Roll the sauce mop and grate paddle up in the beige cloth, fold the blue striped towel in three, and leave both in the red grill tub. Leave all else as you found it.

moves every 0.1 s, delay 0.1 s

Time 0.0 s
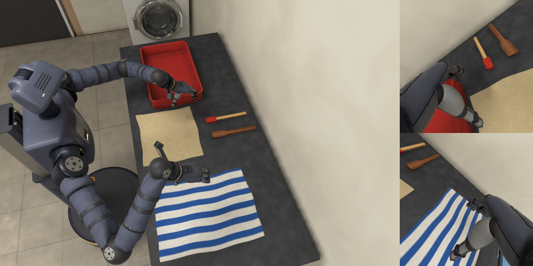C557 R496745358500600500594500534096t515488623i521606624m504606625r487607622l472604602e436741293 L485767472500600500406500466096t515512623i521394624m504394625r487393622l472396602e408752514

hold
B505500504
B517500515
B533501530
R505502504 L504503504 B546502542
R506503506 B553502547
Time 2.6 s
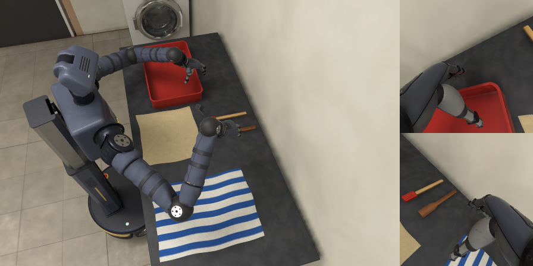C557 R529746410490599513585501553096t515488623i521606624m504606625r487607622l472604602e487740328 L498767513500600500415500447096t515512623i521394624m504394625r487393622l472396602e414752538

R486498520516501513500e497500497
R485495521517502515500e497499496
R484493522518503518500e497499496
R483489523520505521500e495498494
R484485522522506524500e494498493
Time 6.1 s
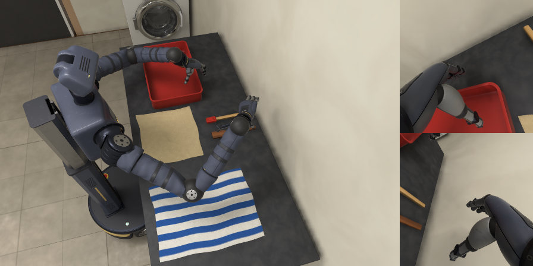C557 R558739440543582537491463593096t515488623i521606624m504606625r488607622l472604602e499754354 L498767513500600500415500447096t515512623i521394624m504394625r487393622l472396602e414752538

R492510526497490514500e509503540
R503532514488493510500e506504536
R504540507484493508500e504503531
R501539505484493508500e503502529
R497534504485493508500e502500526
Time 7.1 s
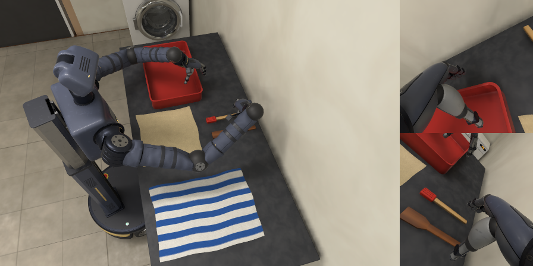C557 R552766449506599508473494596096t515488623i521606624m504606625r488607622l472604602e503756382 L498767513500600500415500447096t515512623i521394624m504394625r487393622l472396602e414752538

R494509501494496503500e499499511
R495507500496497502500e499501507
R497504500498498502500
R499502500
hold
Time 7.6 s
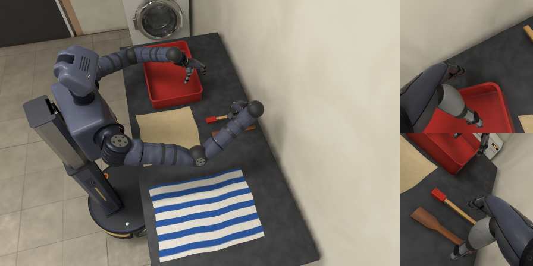C557 R550770449500600500468500595096t515488623i521606624m504606625r488607622l472604602e502755388 L498767513500600500415500447096t515512623i521394624m504394625r487393622l472396602e414752538

R499500500
hold
R500500500t500501501i500499501m500498500r500498500l500499501
R500512500t500510501i500490501m500490500r500490500l500493504
R499529500t500512501i500487501m500488500r500488500l500492504
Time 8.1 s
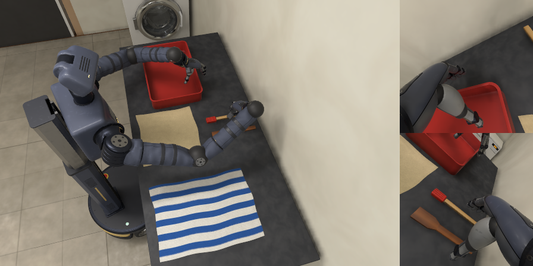C557 R549771449500600500468500595096t515489623i521604625m504605625r488605622l472603603e502755388 L498767513500600500415500447096t515512623i521394624m504394625r487393622l472396602e414752538

R499538500t500515501i500487500m500488500r500488500l501492504
R499537500499499500500t500513500i500488500m500488500r500488500l501492503
R499534501t500512500i500488500m500488500r500488500l500492503
R499531501t500512500i500488500m500488500r500488500l500491502
R500521500t500511500i500490500m500488500r500489500l500486501
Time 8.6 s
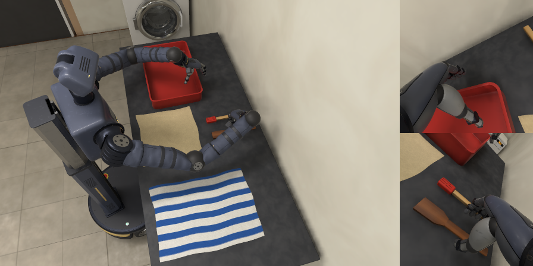C557 R549791449500600499467501594054t515512624i521580625m504583625r488583622l472588609e499765386 L498767513500600500415500447096t515512623i521394624m504394625r487393622l472396602e414752538

R500509499t500503500i500499500m500499500r500494500l500491500
R500501500t500498500i500499500m500499500r500499500l500497500
Rt500499500i500499500m500499500r500498500l500498500
Rt500507499i500495499m500496499
Rt500504500i500498500m500496500
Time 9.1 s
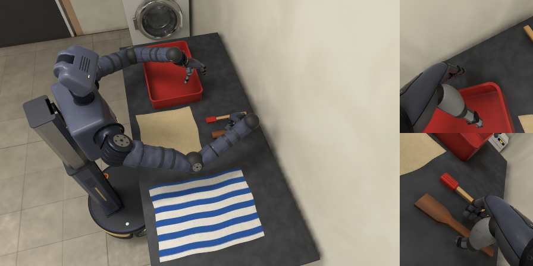C557 R549794449500600499467501594043t515517624i521575625m504577625r488576622l473577610e498766386 L498767513500600500415500447096t515512623i521394624m504394625r487393622l472396602e414752538

Rt500505500i500497500m500498500
R500500500t500499500i500501500m500501500
R500502500m500499500
R500504500501501500500i500501500m500499500
R500506500m500499500
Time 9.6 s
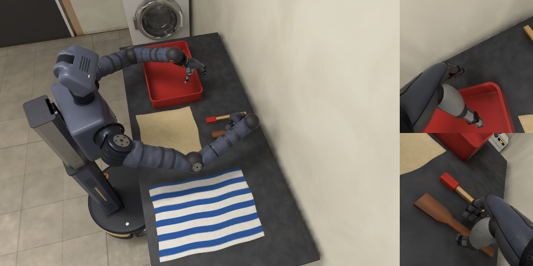C557 R549794449500600499467501594040t515519624i521574625m504575625r488575622l473577610e498766386 L498767513500600500415500447096t515512623i521394624m504394625r487393622l472396602e414752538

R500505500
R500505500
R500505500
R500505500
R500505500
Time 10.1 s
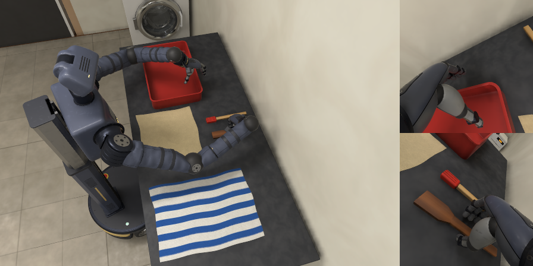C557 R549797449500600500468500595040t515519624i521574625m504574625r488575622l473577610e497767386 L498767513500600500415500447096t515512623i521394624m504394625r487393622l472396602e414752538

R500505500
R499505500
R499505500
R500505500
R500505500
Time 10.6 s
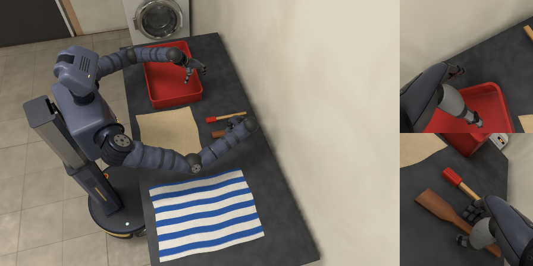C557 R549800449500600500468500595040t515519624i521574625m504574625r488575622l473577610e497768385 L498767513500600500415500447096t515512623i521394624m504394625r487393622l472396602e414752538

R500507500
R500509500500500500500
R501501500
Rt499501501i500501501
R501501500
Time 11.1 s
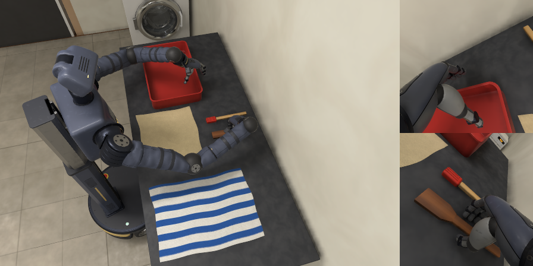C557 R549800449500600500468500595040t515519624i521574625m504574625r488575622l473577610e497768386 L498767513500600500415500447096t515512623i521394624m504394625r487393622l472396602e414752538

hold
hold
hold
Rt500506499i500494499m500496500r500495500l500497500 Lt500492501i500508501m500508500r500508500l500506503
Lt500489501i500512501m500512500r500512500l500509505
R499501500i500494500m500496501r500495500l500497500 Lt500488501i500513501m500512500r500512500
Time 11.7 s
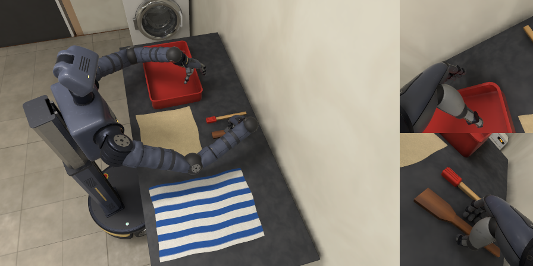C557 R549799449500600500468500595038t515520625i521573626m504573625r488574622l473576610e497768386 L498767513500600500415500447096t515510624i521397625m504396625r488395622l472397603e414752538

R499501500t500504500i500496500m500496500r500495500l500496500 Lt500488500i500511500m500512500r500512500l501506503
Rt500503500i500496500m500495500r500495500 Lt500488500i500511500m500512500r500512500l501509503
Rt500503500i500495500m500495500r500495500l500496500 Lt500488500i500510500m500512500r500512500l500510502
Rt500504500i500495500m500495500r500495500l500495500 Lt500488500i500511500m500512500r500512500l500512501
Rt500504500i500495500m500495500r500495500l500495500 Lt500499500i500501500m500501500r500506500
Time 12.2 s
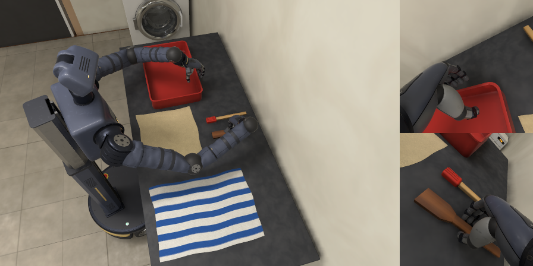C557 R549799449500600500468500595025t515525624i521565625m504566625r488565622l472570610e497768385 L498767513500600500415500447059t515490624i521417626m504416625r488416622l473414610e414752538

Rt500504500i500494500m500495500r500495500l500494500 Lt500494499i500503499m500501499r500505500l500506498
Rt500499500i500499500m500495500r500495500l500494500 Lt500497500i500504500m500504500l500498499
Rt500502499i500498499m500499499r500495500l500492500 Li500505500m500505500l500502500
Rt501509498i500495498m500499499 Lt500498500m500504500r500501500
Rt501517496i500492498m500498499r500498499 Lt500494500i500503500m500501500
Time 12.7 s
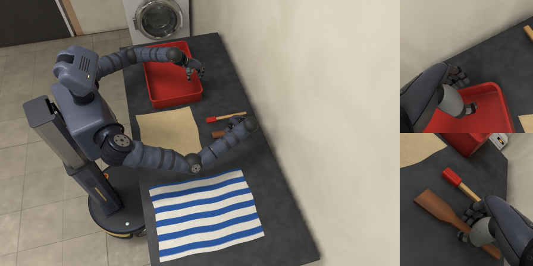C557 R549799450500600501468500595019t515526624i521562626m504560625r488558622l472559610e497768385 L498767513500600500415500447042t515482624i521425625m504424625r488425622l473421609e414752538

Rt502520494i499491497m500497498r500497499 Lt500499500i500501500m500501500
hold
Rt501518495i499489497m500496499 Li500499500
R500501500
Rr501496498
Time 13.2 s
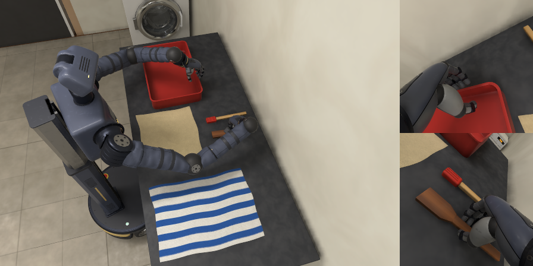C557 R549799449500600500468500595017t516529624i520562625m504560625r487557622l472557610e497768385 L498767513500600500415500447040t515481624i521426625m504426625r488425622l473423609e414752538

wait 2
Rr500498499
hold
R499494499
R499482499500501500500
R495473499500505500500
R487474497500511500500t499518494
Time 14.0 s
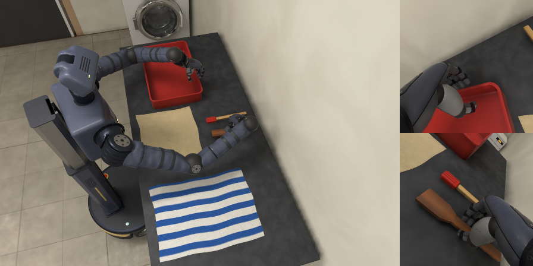C557 R549795449500600501469499595017t516529624i520561626m504560625r487557622l472557610e497768385 L499767513500600500415500447040t515481624i521426625m504426625r488425622l473423609e414752538

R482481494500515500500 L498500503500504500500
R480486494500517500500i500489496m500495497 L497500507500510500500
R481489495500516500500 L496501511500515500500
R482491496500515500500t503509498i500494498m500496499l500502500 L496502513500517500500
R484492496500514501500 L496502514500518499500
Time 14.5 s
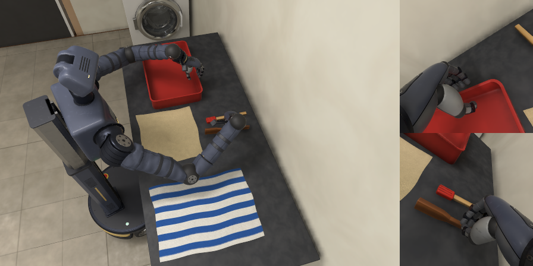C557 R539786447501600500497500600000t514543620i521553623m504556623r488555621l472557610e493774376 L497767516500600500408500462040t515481624i521426625m504426625r488425622l473423609e410752541

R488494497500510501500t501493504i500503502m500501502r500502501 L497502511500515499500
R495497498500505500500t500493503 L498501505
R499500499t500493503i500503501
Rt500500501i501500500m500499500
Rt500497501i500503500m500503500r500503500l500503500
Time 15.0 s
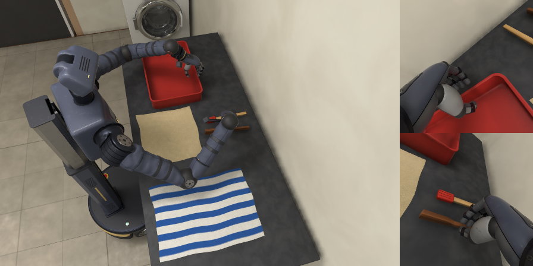C557 R535784446501600501509499600004t515537624i521556625m504556625r488557622l472559610e491777372 L496768520500600500403500478040t515481624i521426625m504426625r488425622l473423609e405753544

R502501502500495500500t500489500i500512500m500512500r500512500l500510500
R504504505500489500500t500484500i500516500m500514500l500511500
R506507507500484500500m500512500r500510500l501509500
R507508507500483500500r500507500l500507499
R506509506500485500500
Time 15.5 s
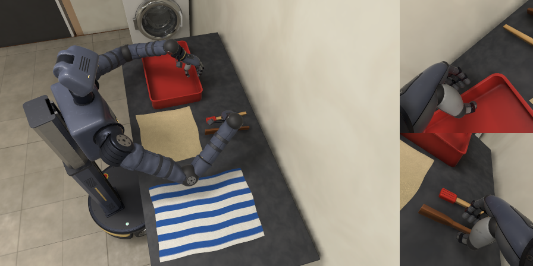C557 R538787448500600500489500599034t515522624i521572625m504571625r488571622l473572609e493774376 L496768520500600500403500477040t515481624i521426625m504426625r488425622l473423609e405753544

R505511505500487500500l500503500
R503513503500491500500
R501514501500496500500
R500514500
R500513500
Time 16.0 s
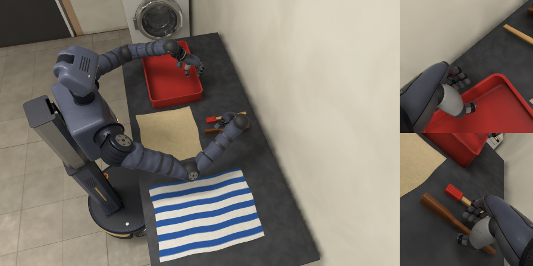C557 R539793449500600500475500597036t515521624i521572625m504572625r487573622l472575609e494773379 L496768520500600500403500477040t515481624i521426625m504426625r488425622l473423609e405753544

R500511500
R500510500
R500507500
hold
hold
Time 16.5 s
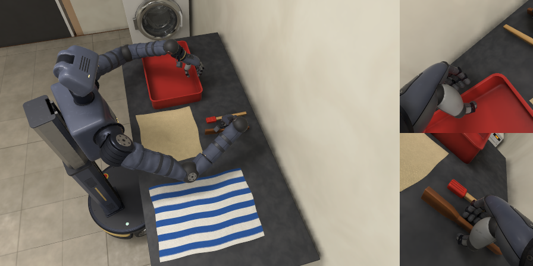C557 R539798449500600500475500597036t515521624i521572625m504572625r487573622l473575609e492775379 L496768520500600500403500477040t515481624i521426625m504426625r488425622l473423609e405753544

Rt500502500m500499500r500498500l500499500
Rt500505500i500496500m500496500r500494500l500496500
hold
Rt500504500m500496500r500494500l500496500
Rt500503500i500496500m500496500r500494500l500495500
Rt500503500m500496500r500494500l500495500
